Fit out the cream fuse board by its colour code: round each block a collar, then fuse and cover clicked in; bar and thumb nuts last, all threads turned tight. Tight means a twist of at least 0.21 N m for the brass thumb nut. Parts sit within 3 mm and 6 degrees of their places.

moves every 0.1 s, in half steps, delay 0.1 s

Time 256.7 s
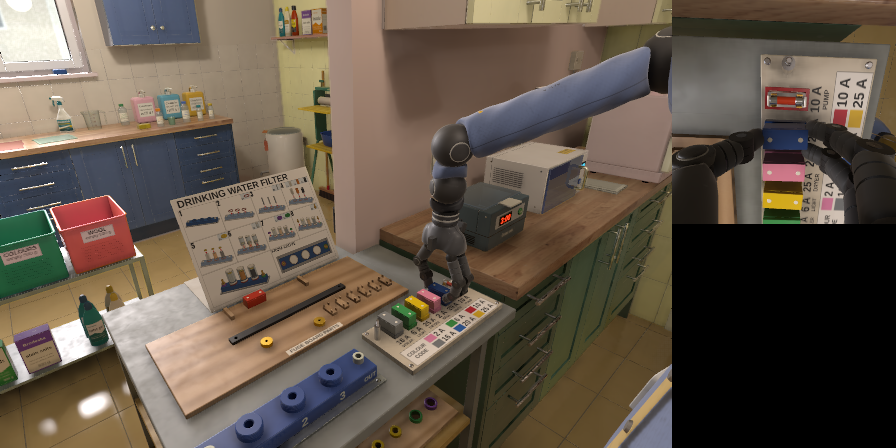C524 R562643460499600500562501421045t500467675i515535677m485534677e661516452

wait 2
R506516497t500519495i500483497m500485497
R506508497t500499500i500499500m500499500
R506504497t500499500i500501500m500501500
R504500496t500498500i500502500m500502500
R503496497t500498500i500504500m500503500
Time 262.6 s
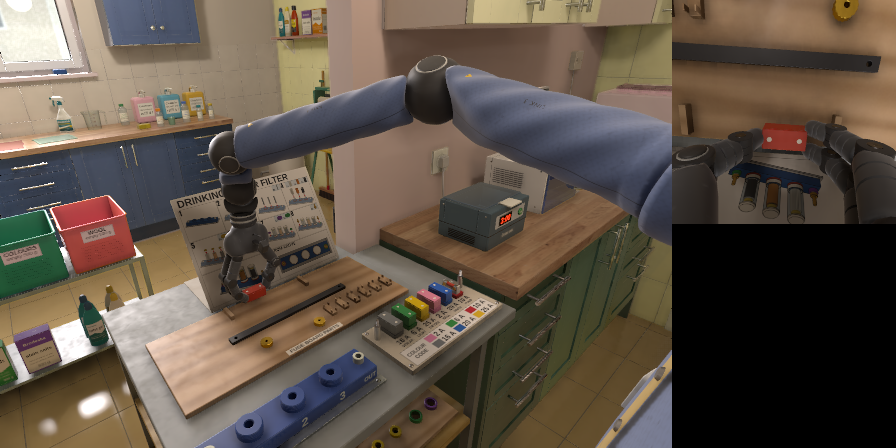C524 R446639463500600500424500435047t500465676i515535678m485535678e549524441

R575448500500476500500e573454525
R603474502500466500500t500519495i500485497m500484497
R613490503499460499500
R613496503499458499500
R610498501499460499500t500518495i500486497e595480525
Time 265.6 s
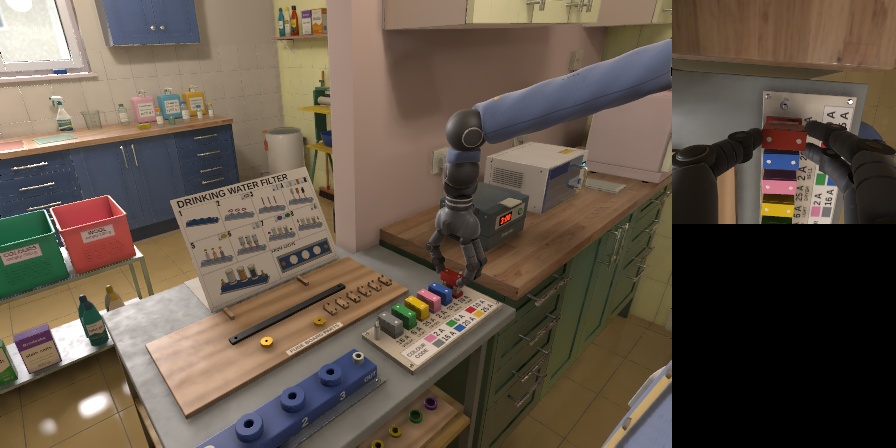C524 R571638467500600500564500424048t500464676i515535678m485534678e670513447

R499518499
R499516499
R500512497e507524504
hold
hold
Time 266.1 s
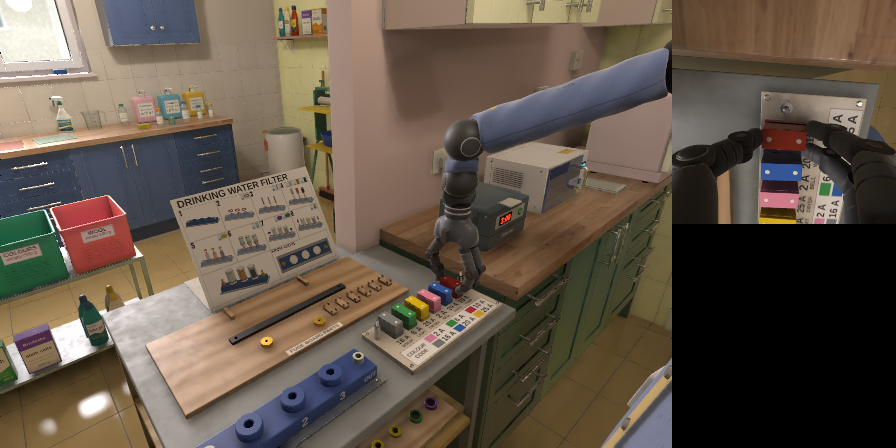C524 R571643467500600500564500424048t500464676i515535678m485534678e669516449

hold
R500502497t500520495i500485497m500484496
R500506497t500532488i500475493m500474492
R500512497t500538484i500471490m500469489
R500520497t500539484i500470490m500468489
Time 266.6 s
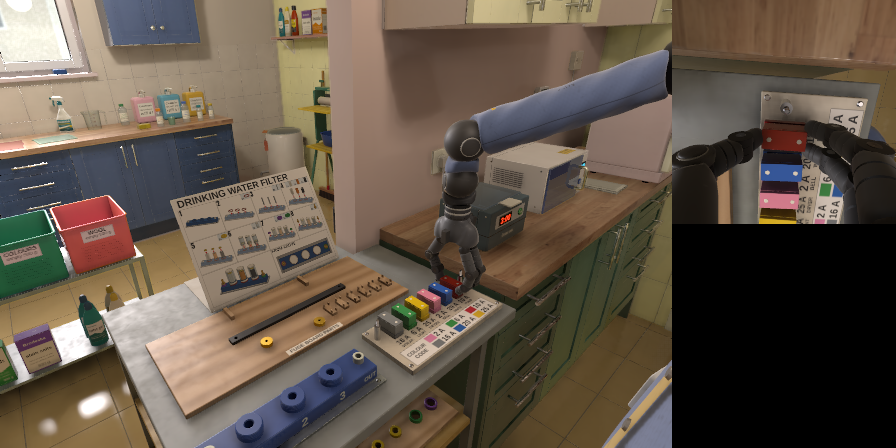C524 R571643467500600500564500424046t500465676i515534678m485534678e669517449

R500524497
R501528496500500500500
hold
hold
R501516496t500529490i500477494m500476493
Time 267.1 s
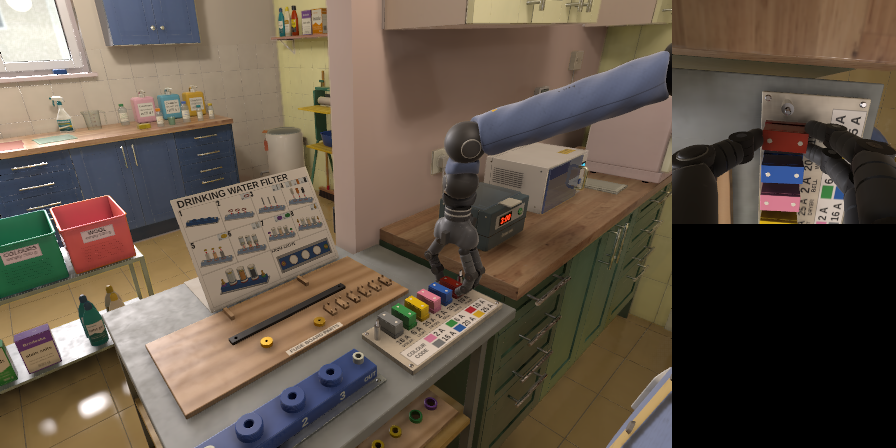C524 R571644468500600501565501424046t500466675i515534677m485535677e669518449

R503508494t500510498i500492499m500491499
R503504494t500499500i500501500m500500501
R503500494t500498500i500502500m500501500
R501500496t500497500i500503500m500503500
R500494497
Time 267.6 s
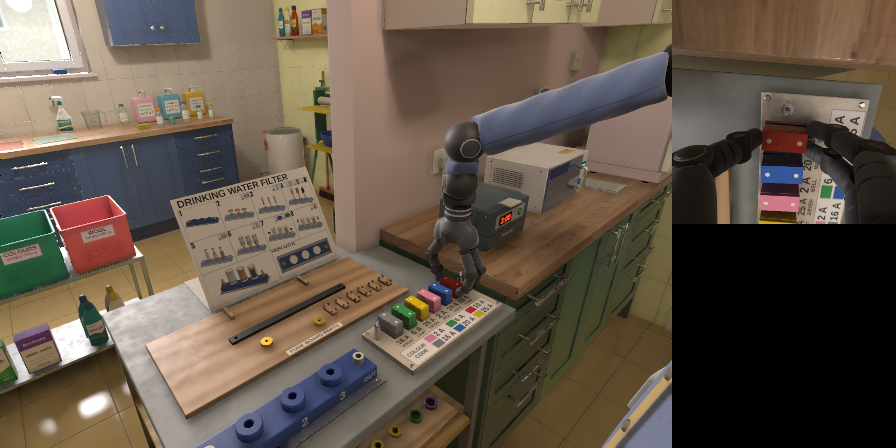C524 R571644467500600500565500424051t500463675i515537677m485537678e670518449

R499482496
R499468496
R499448496e508478491
R500434497t500499500e508472489
R500434497t500498501e507478490
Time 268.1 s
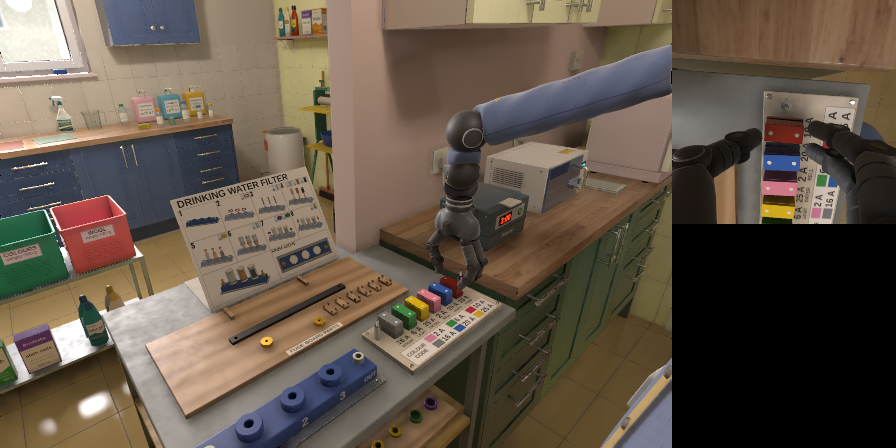C524 R571636467500600500564500424054t500462675i515538677m485539678e671516448

R499446496m500501500e507484493
R500468497t500498501i500501500
Ri500501501
hold
hold
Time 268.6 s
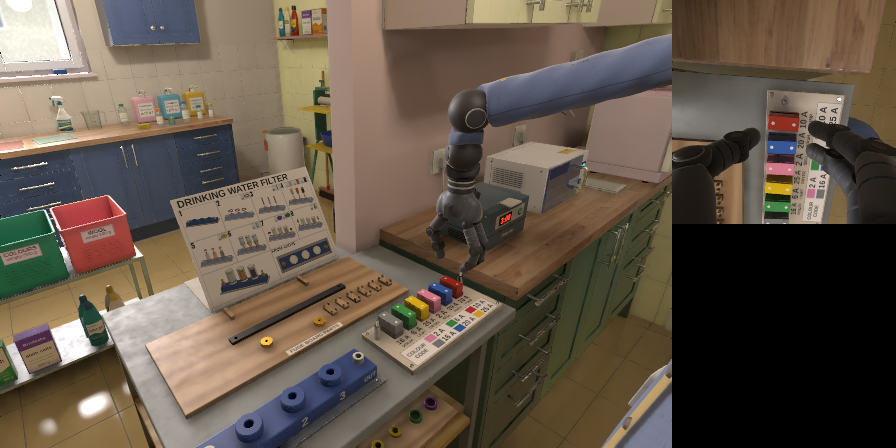C524 R571627467500600500564500424057t500460676i515539678m485539678e673511446

Rt500499500
Rt500492503i500507502m500508502
Rt500476505i500524504m500524504
Rt500460503i500538502m500538503
Rt500462499i500538499m500538499
Rt500471495i500528496m500528496
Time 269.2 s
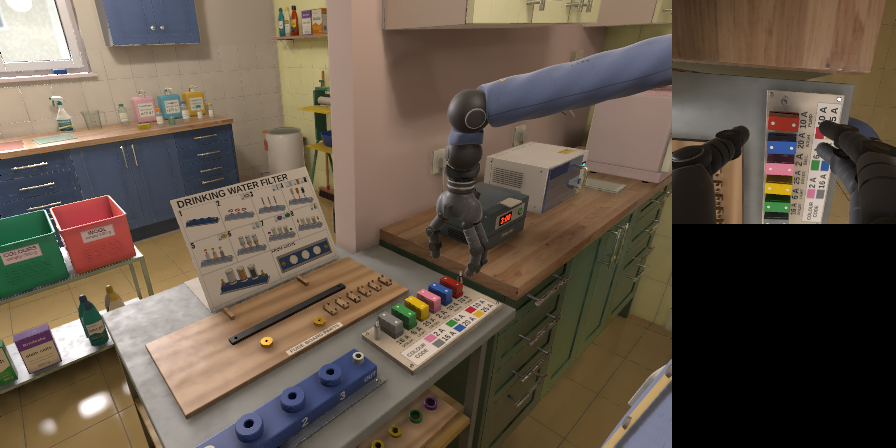C524 R571627467500600500564500424101t500437681i515561682m485561682e672511446

Ri500517496m500516496
hold
hold
R486496495t500504500i500496500m500496500
R469496492t500512500i500488500m500488500
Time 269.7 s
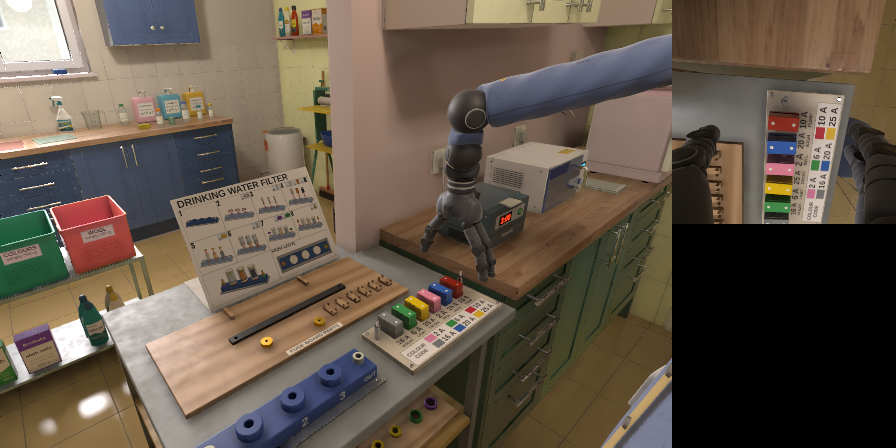C524 R571627467500600500565500424152t500409677i515590678m485590678e672511446

R446498490t500512500i500488500
R426498487t500510499i500490499m500490499e431486520
R408498483t500507499i500489499m500490499e413482521
R398496479t500506500i500489500m500489500e404484522
R393496478t500506500i500488500m500488500e400490520
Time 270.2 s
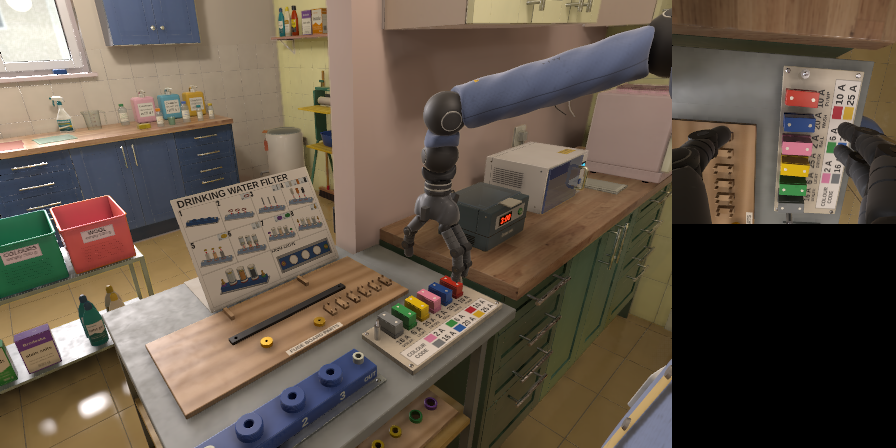C524 R555627465500600500564500424128t500424676i515574678m485574678e656507450

R391496481t500506500i500487500m500488500e397492518
R394500481t500507500i500488500m500488500e398496513
R392496479t500508500i500488500m500488500e398500510
R392498480t500509500i500488500m500488500e400502506
R391496481t500509500i500488496m500488496e398502502
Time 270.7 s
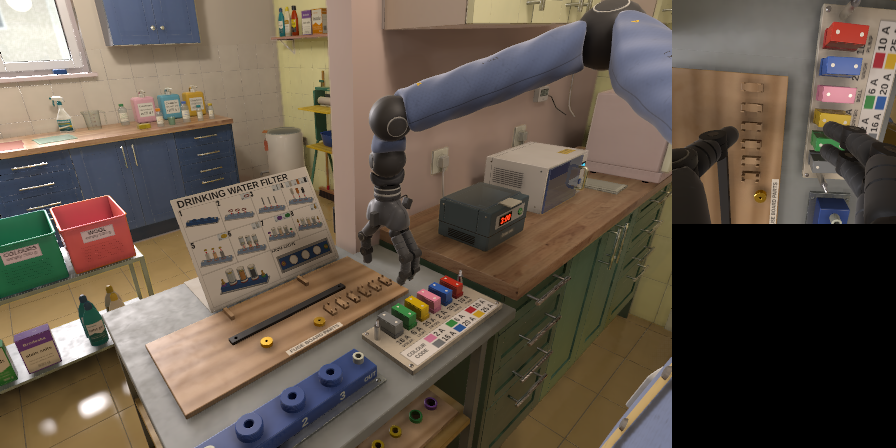C524 R526627460501600500564499423100t500434677i515556678m485556678e627504454

R392498479t500509500i500488491m500488491e400502498
R392496479t500509500i500487484m500487484
R392498479501502501500t500509500i500488486m500488486
R392498479t500511494i500489491m500489491
R395500479t500512490i500490497m500490497
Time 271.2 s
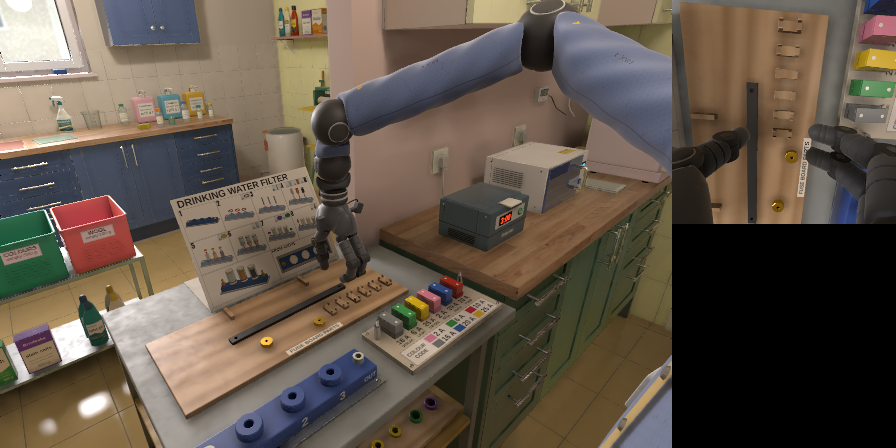C524 R497627456501600500564499423065t500447677i515535663m485535663e598504453

R398506479t500512485i500494499m500494499e402514481
R413530483t500513487i500495500m500495500e413526483
R436552489t500510492e431542491
R467560494t500508497m500498500e460546501
R490548496t500505499
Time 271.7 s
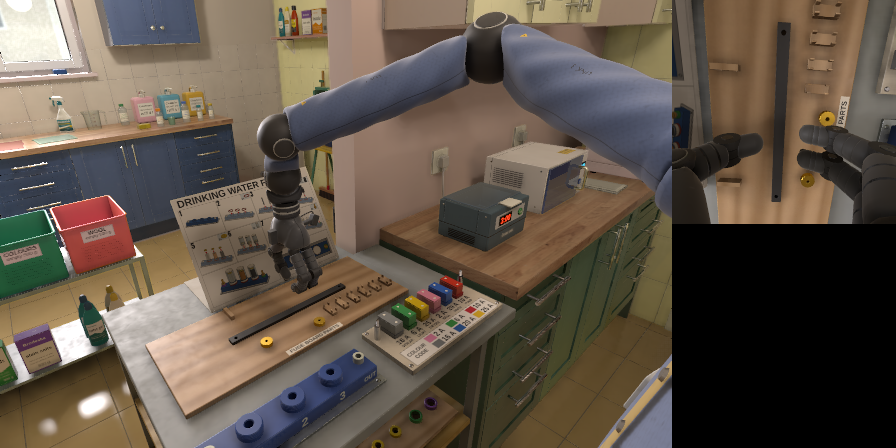C524 R472634452501600500564499423036t500467659i515525660m485525660e573509448

R503528497t500505500
hold
Rt500502500
hold
R500500497
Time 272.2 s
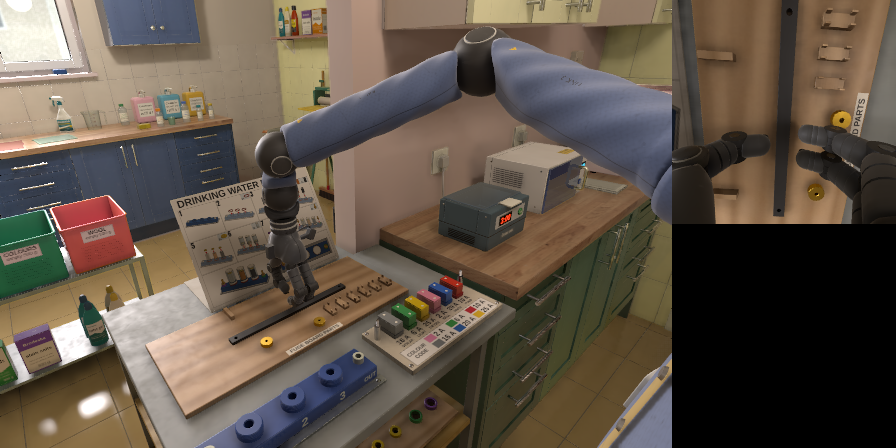C524 R471641451500600500564500423028t500474659i515524660m485525660e571513449

R500516497
R500530497500498500500
R497536497
R497534497
R499528496
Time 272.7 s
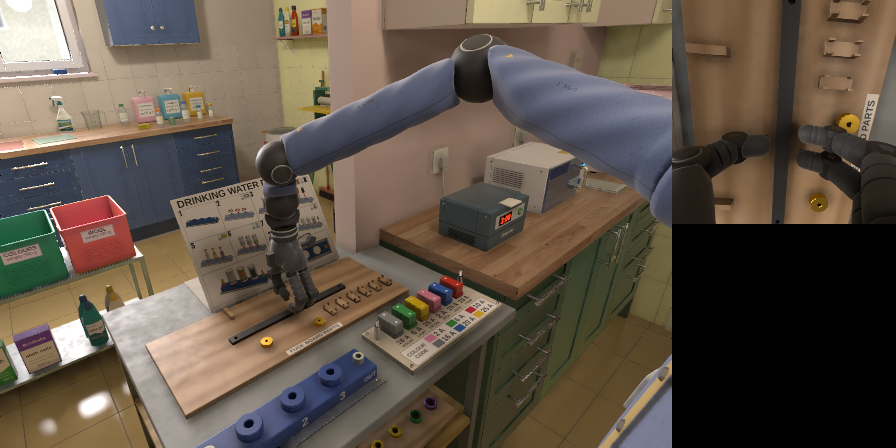C524 R471646451500600500564500424028t500474659i515524660m485525660e570517450

R501518496
R500506497
R500500497
hold
hold
Rt500504500i500495500m500495500
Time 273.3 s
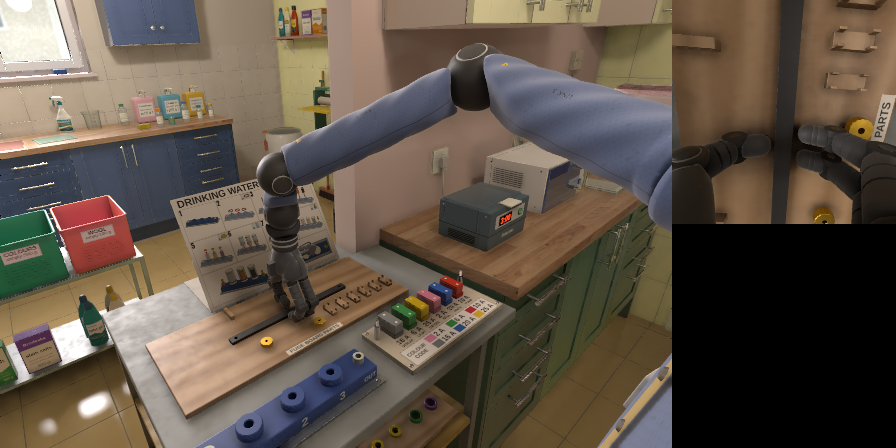C524 R470651451500600500564500423028t500474659i515524660m485525660e569520450

hold
Rt500504500i500494500m500495500
Rt500503500i500494500m500495500
Rt500503500i500495500m500495500
Rt500503500i500494500m500495500
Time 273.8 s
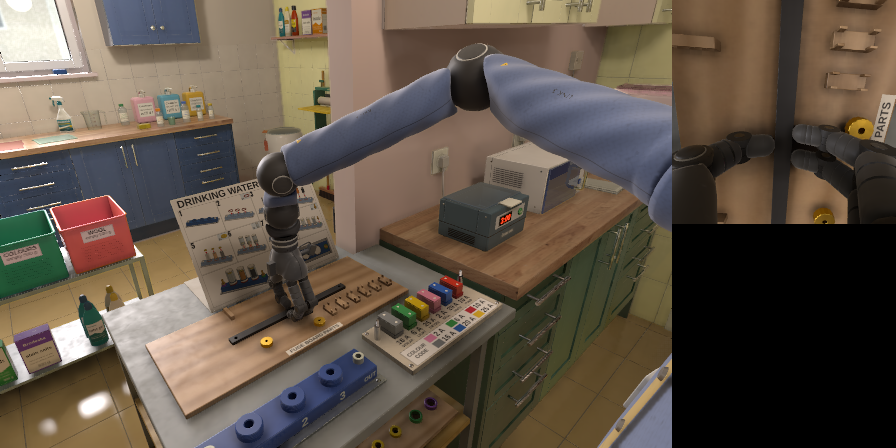C524 R470651451500600500564500423017t500479659i515517661m485518660e570520450

Rt500504500i500500499m500495500
Rt500501499i500498499m500498499
Rt500503498i500497498m500498498
Rt500504498i500496499m500496498
R500492497
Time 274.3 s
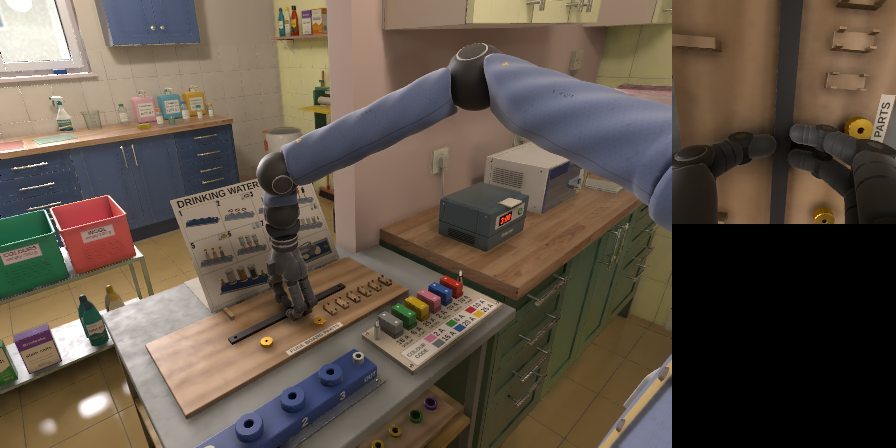C524 R470651451500600500564500423013t500480659i515515660m485515660e570520450

R500482497m500497499
R500462497t500504498
R503440497t500504497i500496498e508466494
R520430497t500506497i500495498m500496498e524458498
R547430495e548458505
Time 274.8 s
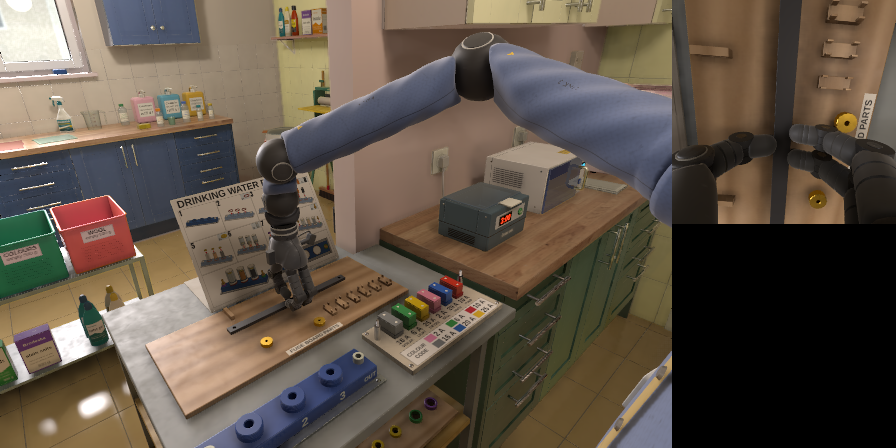C524 R471642451500600500564500423012t500480659i515515661m485515660e571515450

R573446496
R592470497t500507496i500494497m500494497
R600490497
R605498495t500508495i500493497
R603498494e592498514
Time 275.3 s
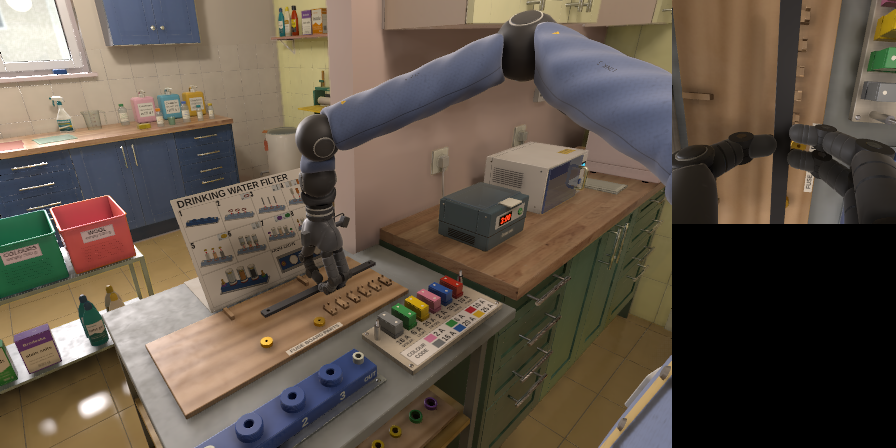C524 R494633451499600501564501424012t500480659i515515661m485515660e592507453

R603496494t500509495i500492497m500493497e594496510
R603496494e596498507
R605498495499502499500t500510494i500491496m500492496
R602496495
R605496495
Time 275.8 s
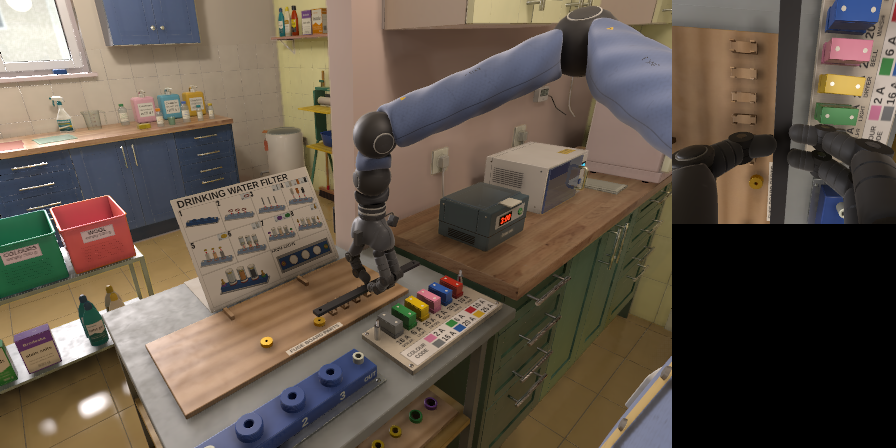C524 R522633450499600500564501423012t500480659i515515661m485515661e619506455

R600498494e597508494
R595498494e590506490
R579500496
R559506496
R534506497
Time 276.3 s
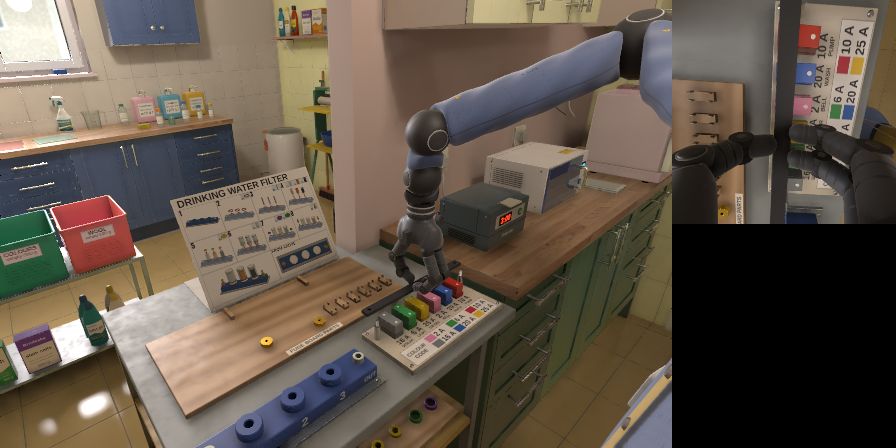C524 R547634449499600500564501423012t500480659i515515661m485515661e646509453

hold
R500498497
hold
R500496497
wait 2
R500496497
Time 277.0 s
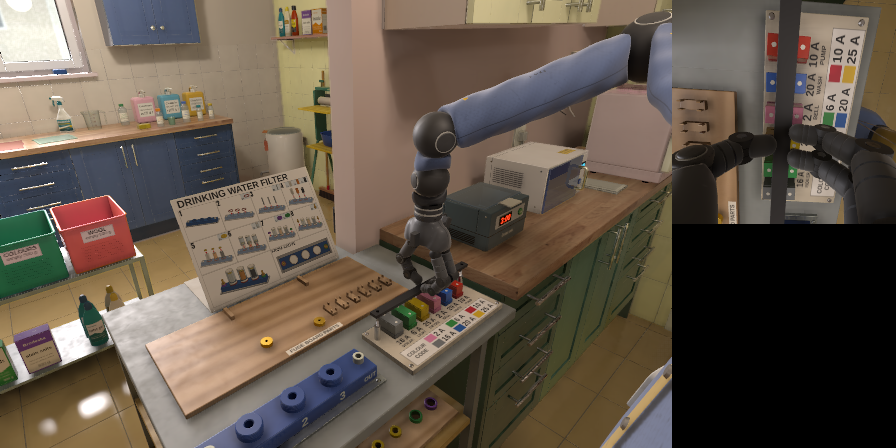C524 R550635449500600500564500423012t500480659i515515661m485515661e650510453

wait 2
R500504497501500499500
R500512494503502497500
R499516496
R500514497
R500512497t500511494i500490495m500491496
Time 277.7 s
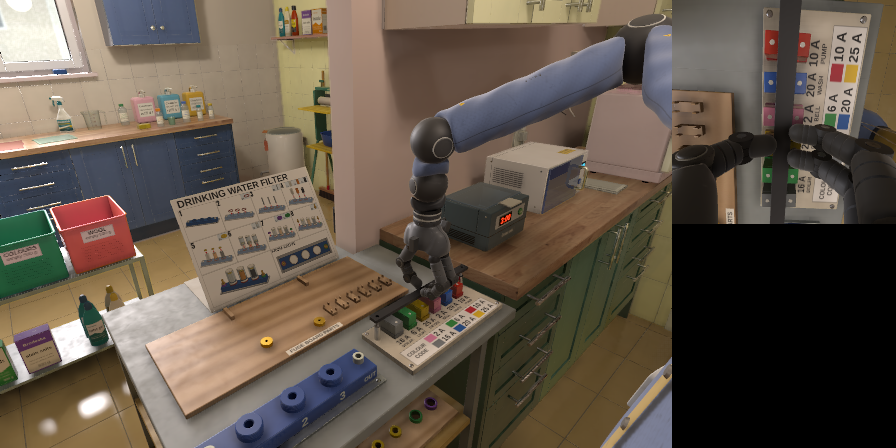C524 R550638449501600501563500422012t500480659i515515661m485515661e648511454

R500510497
R500512497
R500510497
R500506497
hold
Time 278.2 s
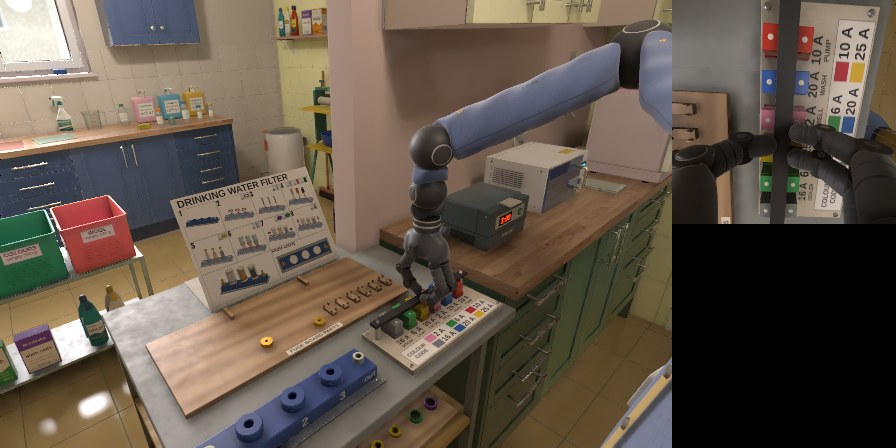C524 R550641449501600501563500422012t500480660i515515661m485515661e647513455

hold
Rt500506497i500495498m500496498
Rt500501500i500499500m500499500
Rt500498500i500502500m500502500
Rt500497500i500503500m500503500
Rt500495500i500505500m500505500
Rt500493500i500509500m500509500
Rt500496499i500508499m500508499
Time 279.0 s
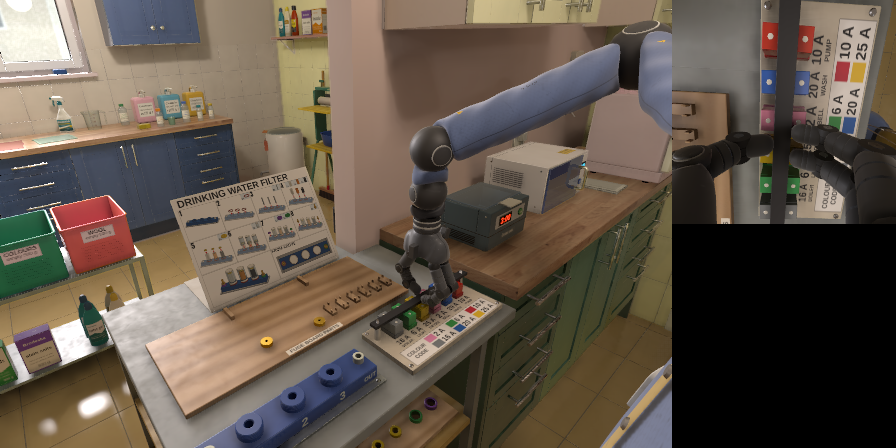C524 R550642449501600501563500422019t500476660i515518661m485518661e647513455

R500494497
R500484497
R500472497t500501500e508486494
R500460497t500501500e511480491
R499456496e510484493
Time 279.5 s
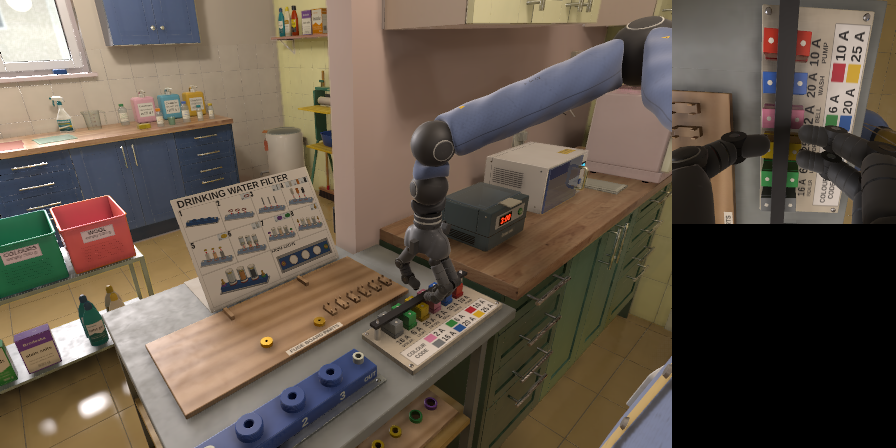C524 R550638449501600501563500422029t500474659i515525660m485525660e648512454

R497468497e510488496
R499488499
hold
hold
R486496495500496500500
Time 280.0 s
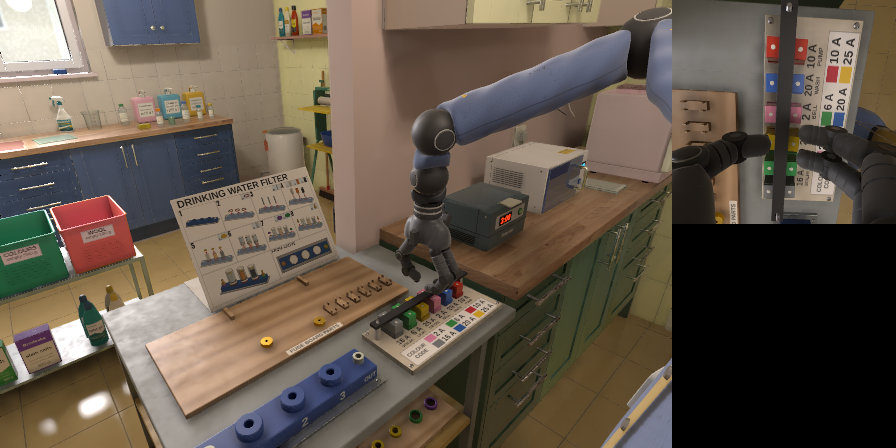C524 R550633449501600501563500422028t500474659i515525660m485525660e649508453

R467496491500490500500t500503499i500498499m500498499
R442496488500480500500t500502500i500498500m500498500
R420498485500472500500t500503499i500497499m500497499
R403498482500466500500t500506497i500494498m500495498e405488509
R394498481499462501500t500501500i500499500m500499500e394486503
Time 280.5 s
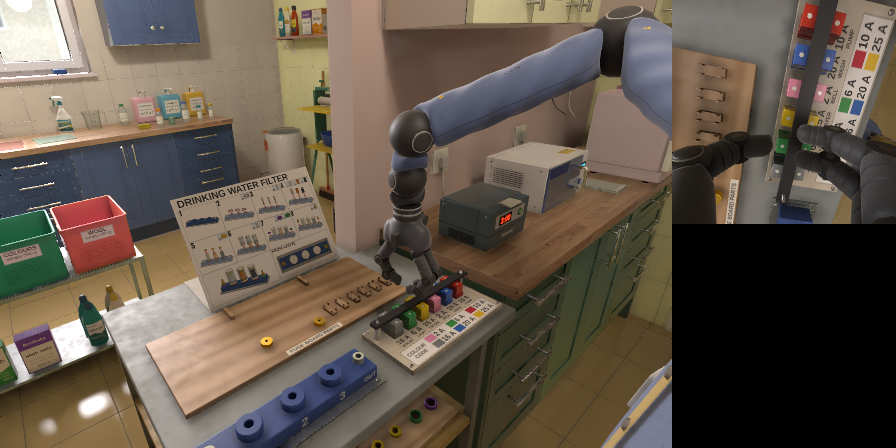C524 R536633447501600501575500434023t500477658i515523660m485523660e636507454

R388496478500458503500t500498501i500501501
R388496478500458503500
R389496480500460503500
R389500480500460500500e392496488
R392504479500460500500e394496484
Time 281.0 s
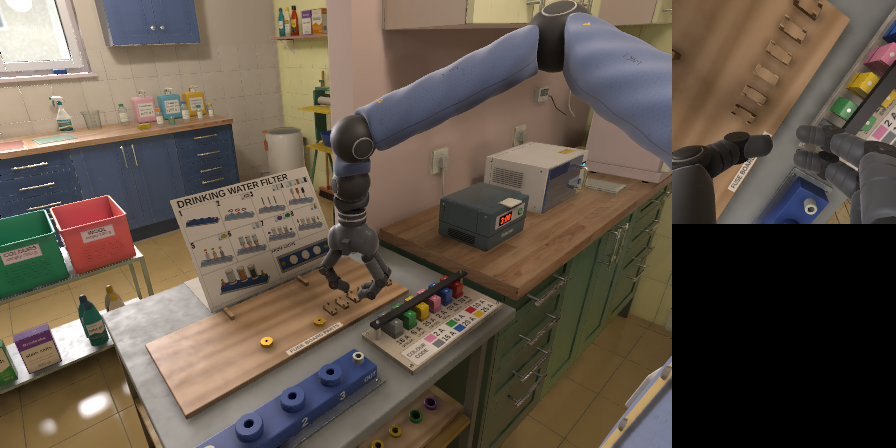C524 R506633442501600500594500467024t500476658i515522660m485522660e607504454

R402510481500464503500e405504483
R435524487500476503500e438518493
R469534492500488503500
R494526497
R500508500501500501500
